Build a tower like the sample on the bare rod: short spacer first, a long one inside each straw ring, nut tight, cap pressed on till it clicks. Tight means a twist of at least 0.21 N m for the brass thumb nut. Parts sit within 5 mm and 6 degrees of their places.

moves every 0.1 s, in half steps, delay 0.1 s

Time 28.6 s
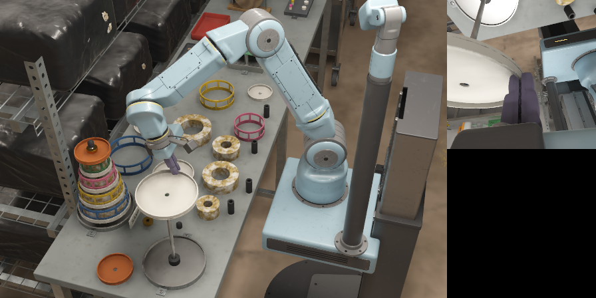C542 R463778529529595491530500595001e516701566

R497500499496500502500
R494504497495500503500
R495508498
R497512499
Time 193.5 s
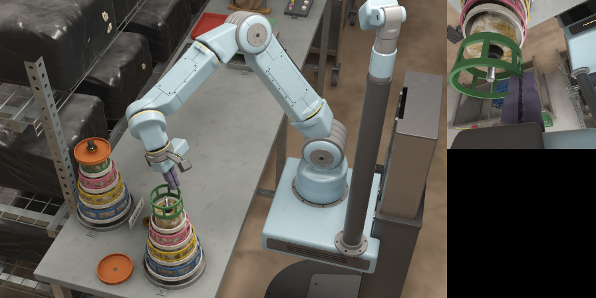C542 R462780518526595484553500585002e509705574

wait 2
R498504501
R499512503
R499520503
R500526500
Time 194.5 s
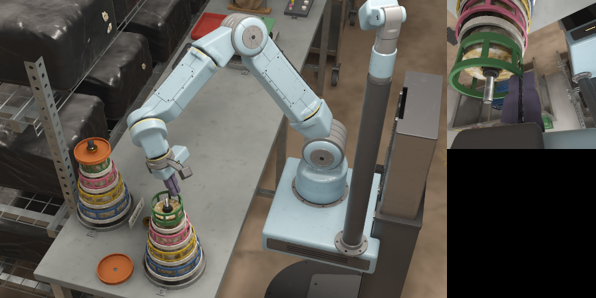C542 R462787518526595484553500585002e506707574

R500514500
R500512500
R500508500
hold
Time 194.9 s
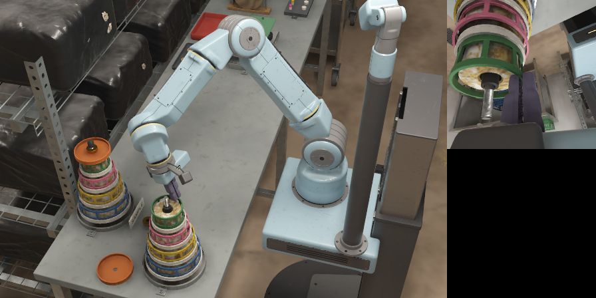C542 R462791518526595484554500584002e505708574

hold
hold
R498500496500500500510
R497500495500500500507
hold
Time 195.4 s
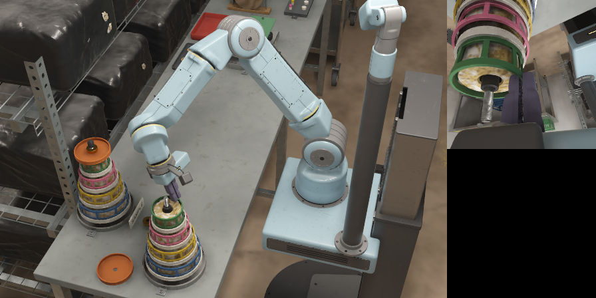C542 R462791518526595484554500584003e504708574

hold
hold
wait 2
R500482500
R496468502
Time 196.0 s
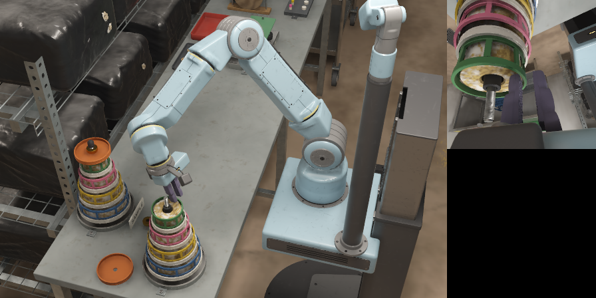C542 R461791518526595484554500584013e504708573

R485474510
R470494520
R450516529e464528517
R433536531
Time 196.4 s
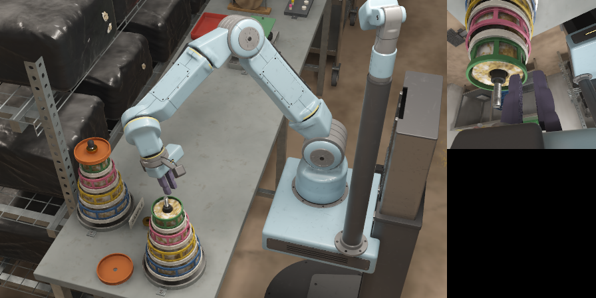C542 R457787521526595484554500584013e504708574

R423556525
R422566514
R425574504
R427580496
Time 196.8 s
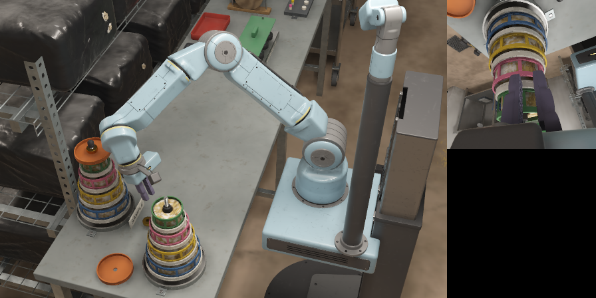C542 R440799525526595484554500584013e491719576

R434582483
R441584475
R447584469e446582470
R454582465
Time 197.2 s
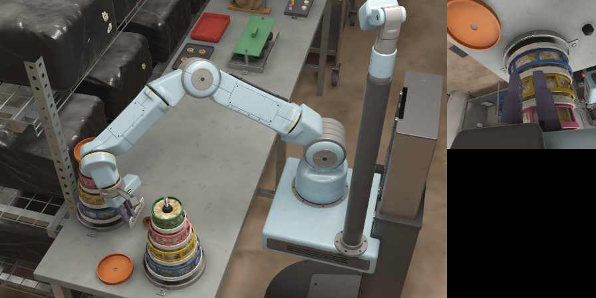C542 R426818522526595484554499584013e477736571

R470568469
R486548474
R495524487
hold
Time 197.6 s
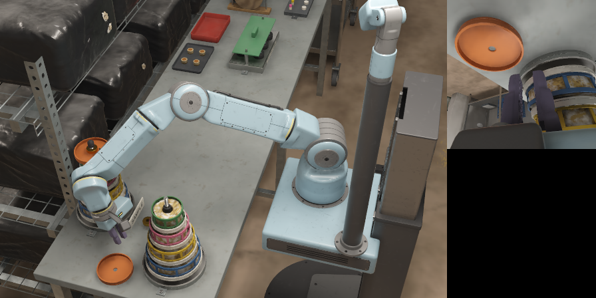C542 R420831515526595484554500584013e470750565

hold
hold
hold
R506524494
R510548493
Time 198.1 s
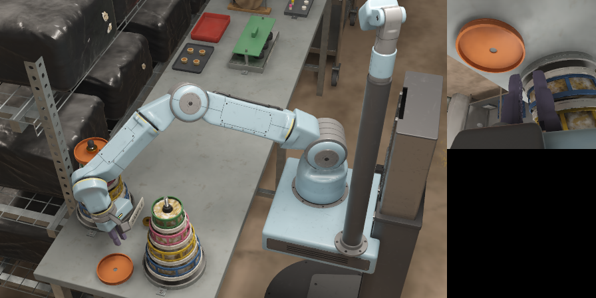C542 R420831515526595484554500584013e469750564

R510558493
R507550496
R504540500
R502528504
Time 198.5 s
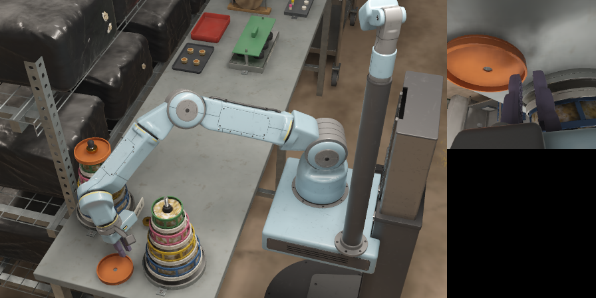C542 R422843514526595484554500584013e467755564

R502514504
hold
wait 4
R498500501
hold
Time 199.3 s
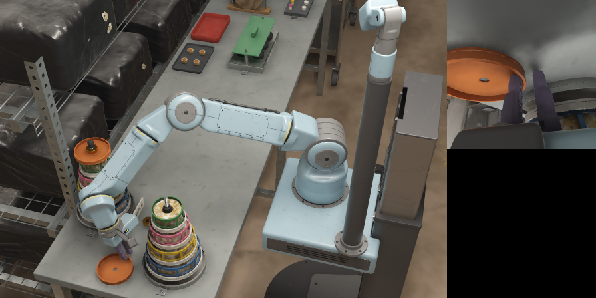C542 R422846515526595484554500584013e467757564

hold
hold
R500500500500500500487
hold
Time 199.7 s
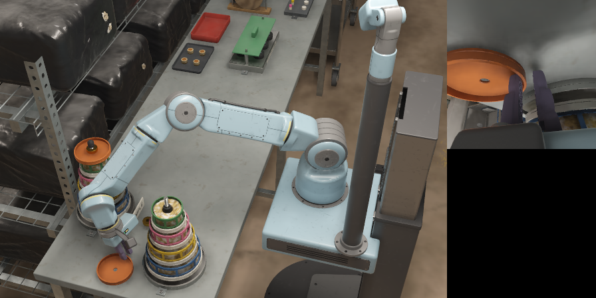C542 R422846515526595484554500584013e467757564

hold
hold
hold
hold
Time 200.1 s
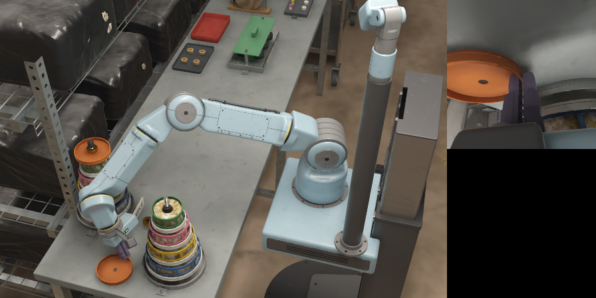C542 R422846515526595484554500584002e467757564

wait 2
R500476500
R500448500500498500500e508474507
R500422500500496500500
R501406502500492500500
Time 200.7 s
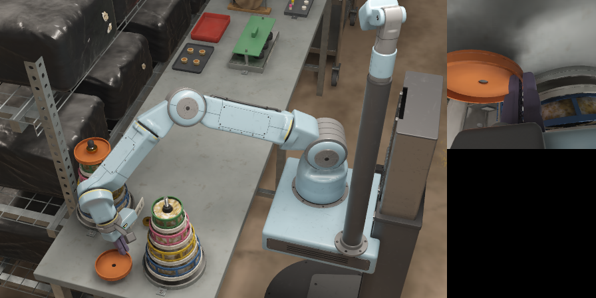C542 R422838515526595484553500585002e468754564

R505394502500490500500
R510392502502490499500
R513394502502490499500
R517396502502490499500e530450502
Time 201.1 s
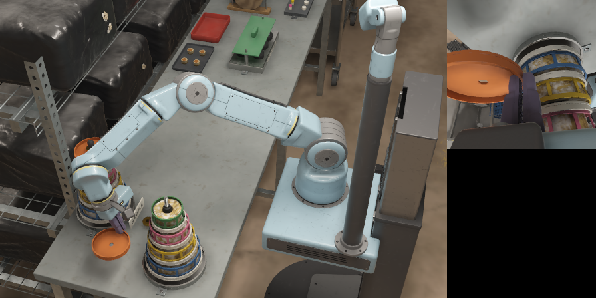C542 R424815515527595487547499588002e473742564

R525396505499490498500
R531400506499492498500
R542404507502492499500
R554410508502490499500
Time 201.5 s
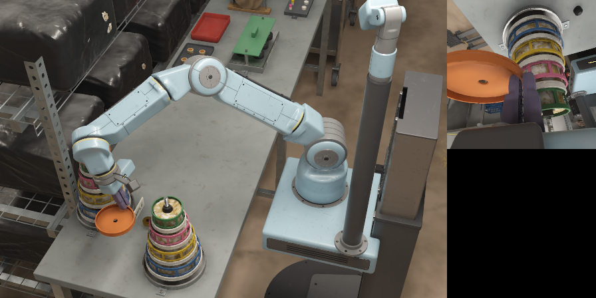C542 R430793516528595489541499591002e481730565

R569428511500490500500
R583444515500490500500
R591466517502490499500e569442527
R590486516501492497500
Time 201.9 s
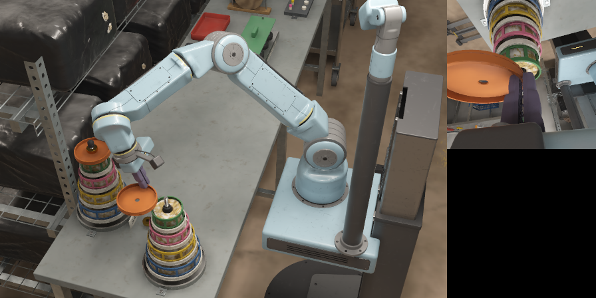C542 R446778519529595492534498594002e495715568

R573498513501494497500
R554502508500496500500
R527502504
hold
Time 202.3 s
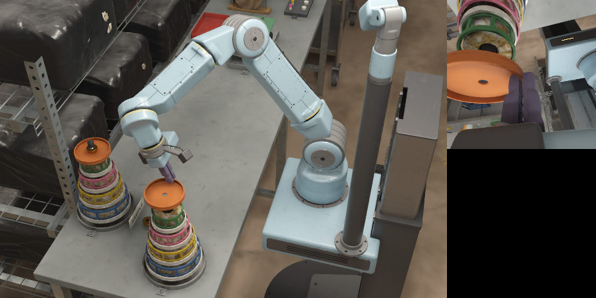C542 R461778521529595493530497595002e507706572

hold
hold
R497502499
R495502498
R496506500
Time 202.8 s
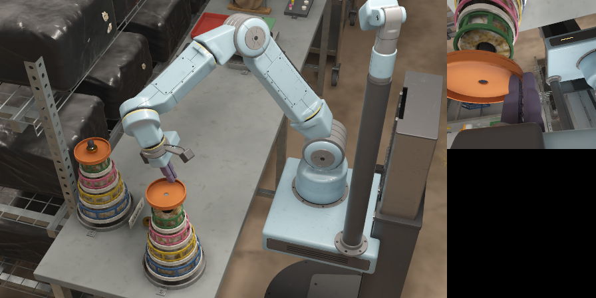C542 R461778521530595493530497595002e507706572

R498512501
R500516500
R500518500
R500526500
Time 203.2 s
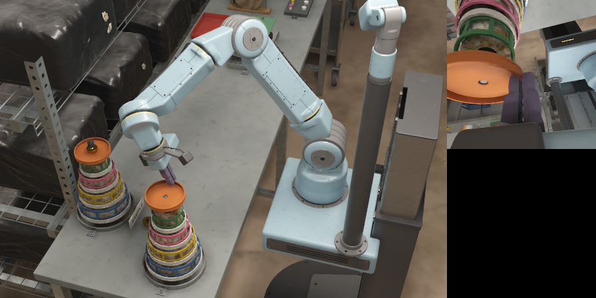C542 R460780521530595493530497595002e506707572

R500534500
R500532500
R500520500
R500510500
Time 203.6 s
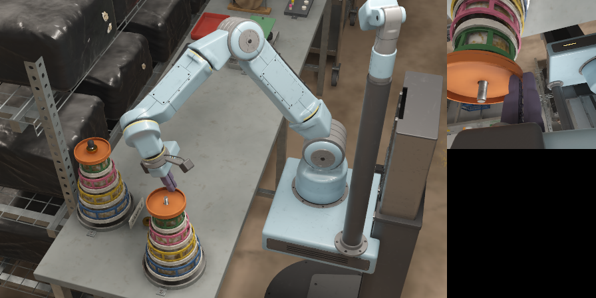C542 R460786521530595493530497595002e504708572

hold
hold
hold
R499500498500500500510
R500500496500500500507
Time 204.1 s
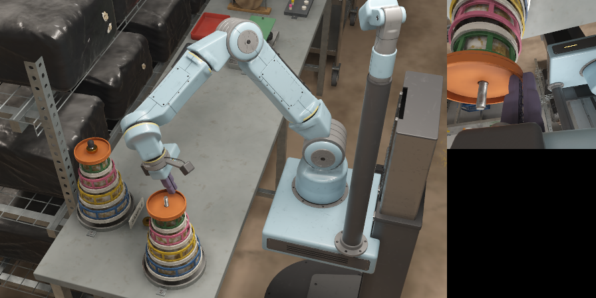C542 R460788521530595493530497595002e504709572

R498500496
R499500498
hold
hold
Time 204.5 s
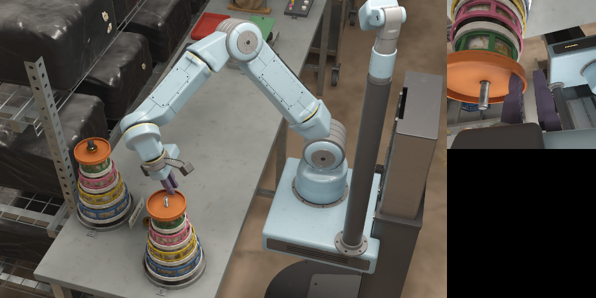C542 R460788521530595493530497595013e503709572

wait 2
R500482500
R498466501
R491472509
R479490520
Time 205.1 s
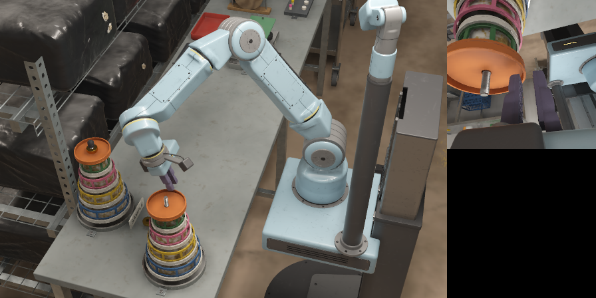C542 R460783521529595493530498595013e505708571

R461514534502496504500
R449534545503492510530e473520521
R443554551502488512500
R442568553501486515500
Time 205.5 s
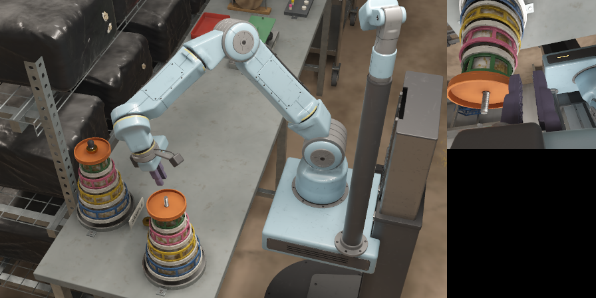C542 R451787529525597496526498597016e501710574

R450580547502486517500
R457588539503486519500
R466594529502486517500
R473598521502486517500e466536513
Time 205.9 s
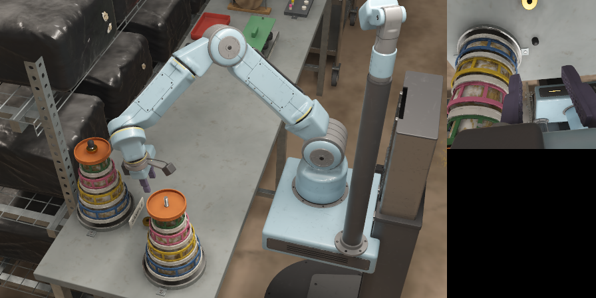C542 R440806539514599499515499599043e494717578

R481598515500488518500
R489592508499488516500
R496574505499490512500
R498554501
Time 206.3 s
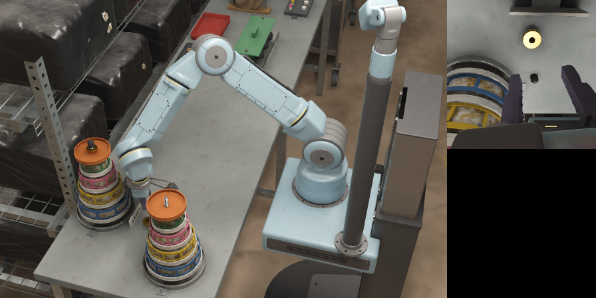C542 R436827542502600500505500600043e487725580

R500528500500498504500
R500510500501500502500
hold
hold
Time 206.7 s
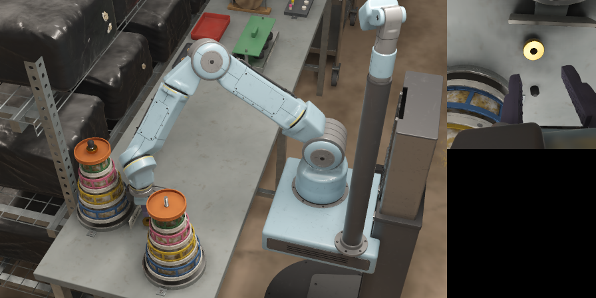C542 R436832542500600500504500600043e484728579

R497518499
R494538501
R494548501
R496546500
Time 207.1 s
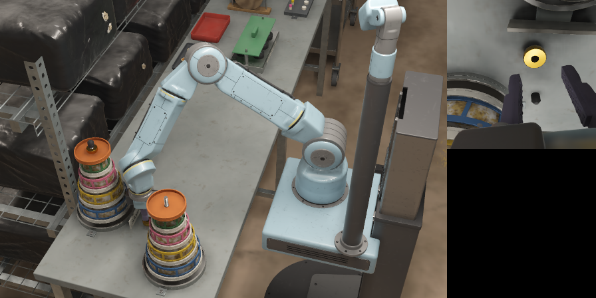C542 R435837542500600500505500600043e482730579

R497538499
R498528501e488518502
R501522502e489516506
R500520504
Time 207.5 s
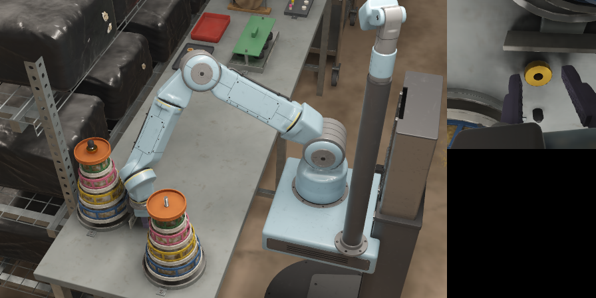C542 R434845542500600500504500600043e478735578

hold
R501504502
hold
R500500500
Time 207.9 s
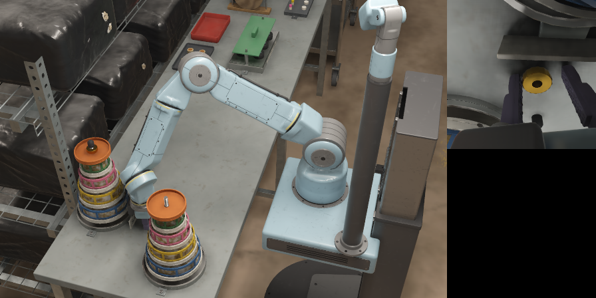C542 R434847543500600500504500600043e477737579

R500498500500500500460
R500500500500500500460
R500500500500500500460
hold
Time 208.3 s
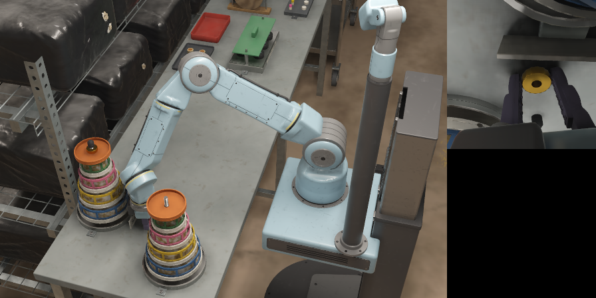C542 R434847543500600500504500600032e477737579

hold
hold
R500496500
R500476500
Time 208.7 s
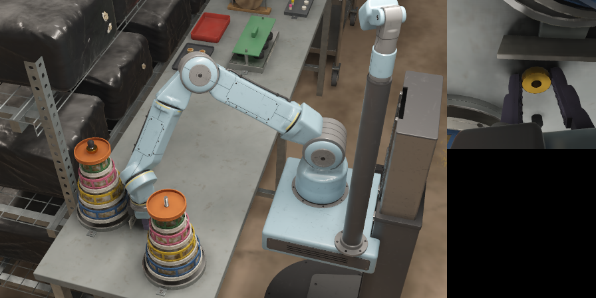C542 R434847543500600500504500600031e477737579

R500450500500496500500
R501420497500484500500
R503402496500470500500
R505392493500464500500
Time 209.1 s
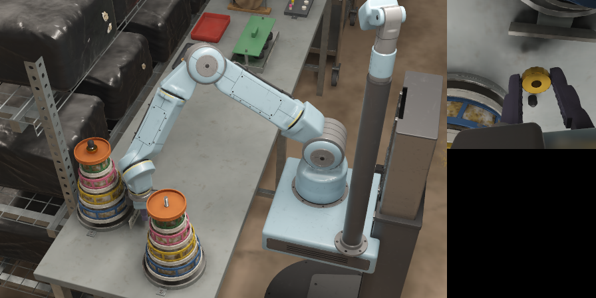C542 R435834542500600500496500600031e481731580

R505392488500462500500
R509394482500462500500e542458507
R515396476500462500500e540462503
R517400468500462500500
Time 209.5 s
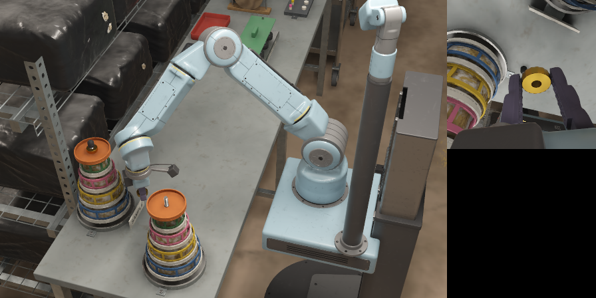C542 R437810539500600501468499595031e491720582

R521402459499462498500
R527410449499462498500
R532418440500462500500
R538428427500460500500
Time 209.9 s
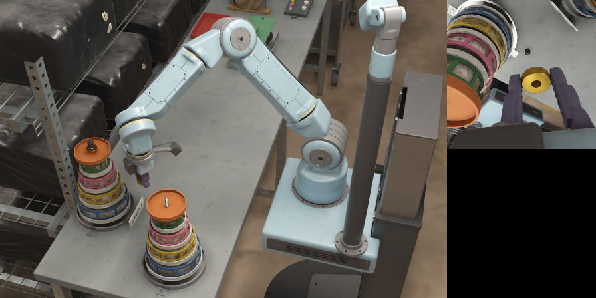C542 R442789529500600500442500581031e500712579

R544444420500462500500
R544462416500464500500
R545478417500466500500e496500466
R538494430500476500500
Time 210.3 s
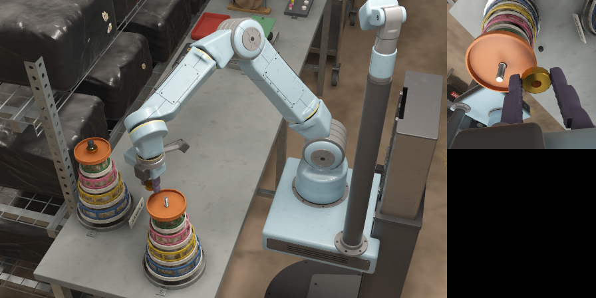C542 R451778512500600501421499561031e504708571

R526502455500488500500
R513502477
R505500493
R500500500
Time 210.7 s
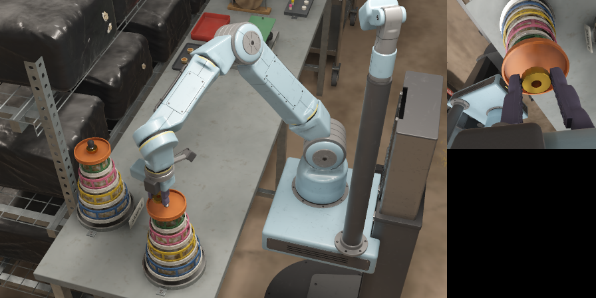C542 R456778503500600501416499554031e503709566

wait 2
R502500504
R505500509
R506500511500498500500
R506502511
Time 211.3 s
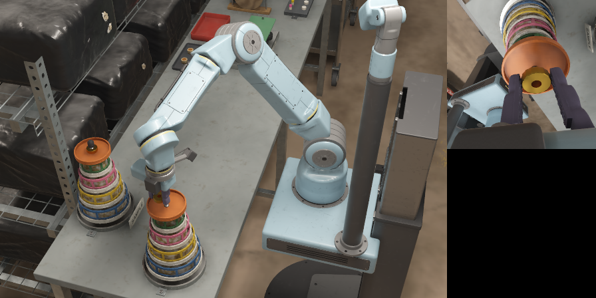C542 R457778504500600501416499554031e504708567

R506502508
R507500510
R506502511
R505502509
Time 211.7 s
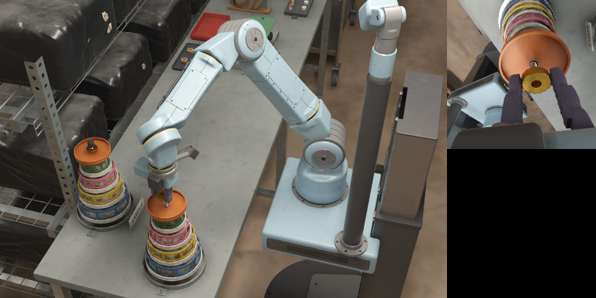C542 R458778506500600501415499553031e506707569

R506504508
R506504506
R502508504
R500510500
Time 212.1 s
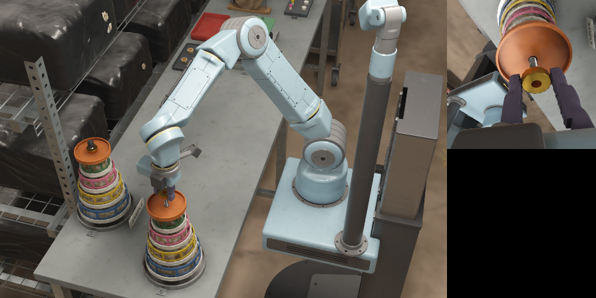C542 R459779508500600501415499553031e507706570

R500510500
R500510500
R498512501
R500512500
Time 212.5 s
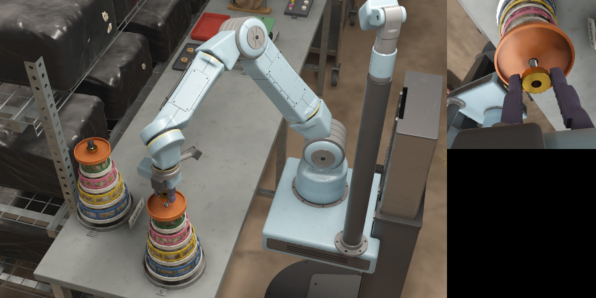C542 R460781508500600501415500553031e506707570

R500512500
R500510500
R500510500
R500510500
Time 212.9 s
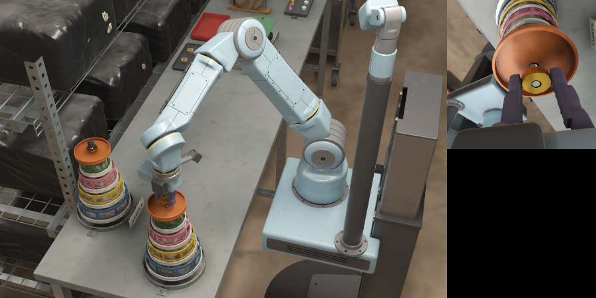C542 R460784508500600501415499553031e505707570

R500510500
R500510500
R500512500
R500500500
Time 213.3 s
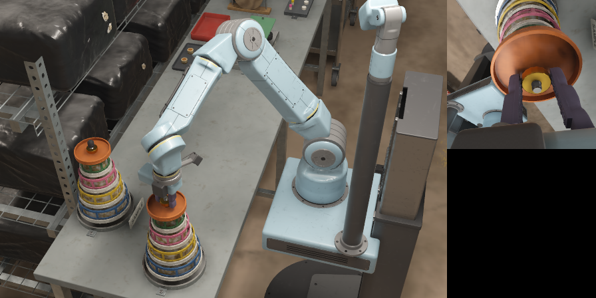C542 R460786508500600501416500553031e504708570

hold
hold
hold
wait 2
R497500499499506498505
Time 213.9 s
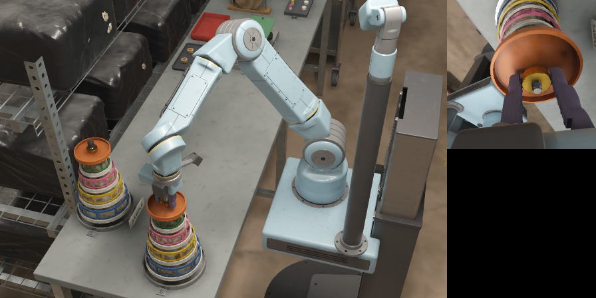C542 R460786508500600501415499553031e504708570

R496500497499534498500
R494500497500564500500
R490500494500588500500
R486500496500604500500
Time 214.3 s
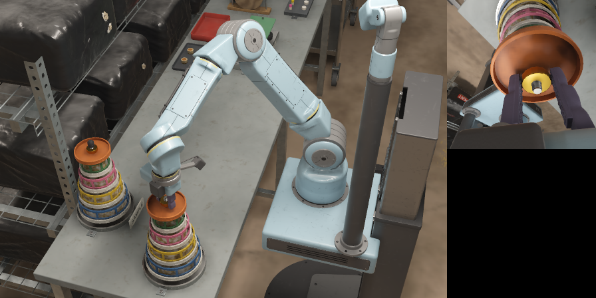C542 R459786507500600500431500572031e505707568

R486500499500610500500e507496478
R486500499500612500500e505498479
R486500503500610500500e507496478
R487500505500608500500
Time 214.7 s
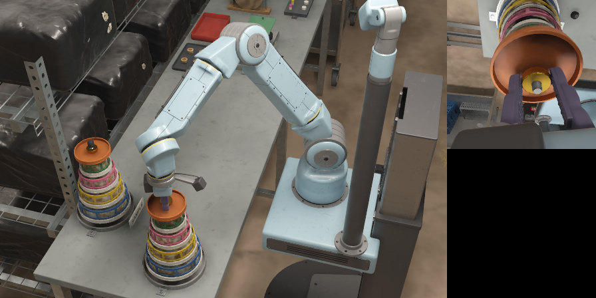C542 R456786506500600500506500600031e507706563

R489500508500610500500
R490500510500610500500
R492500511500608500500
R493500513500608500500
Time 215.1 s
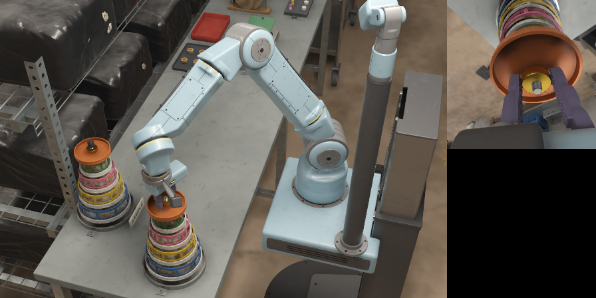C542 R453786508500600500578500562031e510705558

R496500514500608500500e510496490
R499500514500610500500
R502500512500610500500
R504500512500608500500
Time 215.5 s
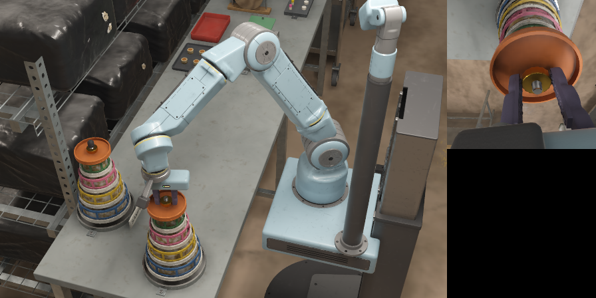C542 R453786511500600500599500485031e513703555

R505500509500596500500
R504500507500578500500
R502500504500546500500
hold
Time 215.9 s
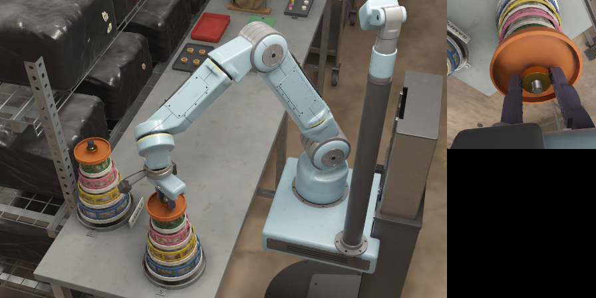C542 R454786513500600500564500423031e517702552

hold
hold
R490500498500464500510
R485500497500428500500
